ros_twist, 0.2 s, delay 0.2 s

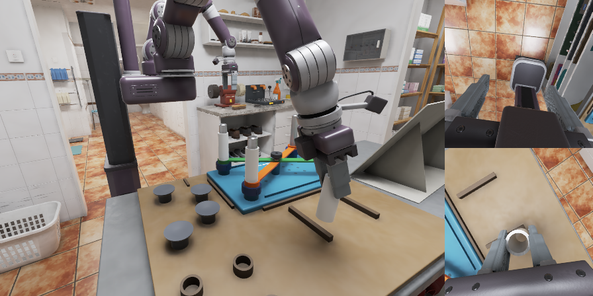R 231 -655 992, 32 -12 -94, -33 -94 1, 33. L 439 180 1136, 0 0 -100, 0 -100 0, 94. Base. Camera -108 -884 1192, 40 86 -32, 90 -43 -2

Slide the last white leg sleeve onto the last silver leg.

right_twist: {linear: {x: 0.112, y: 0.198, z: 0.086}, angular: {x: 0.04, y: 0.09, z: 0.14}}
right_gripper: {position: 0.000}
left_twist: {linear: {x: 0.000, y: 0.000, z: 0.000}, angular: {x: 0.00, y: 0.00, z: 0.00}}
left_gripper: {position: 0.094}
cmd_vel: {linear: {x: 0.000, y: 0.000}, angular: {z: 0.00}}
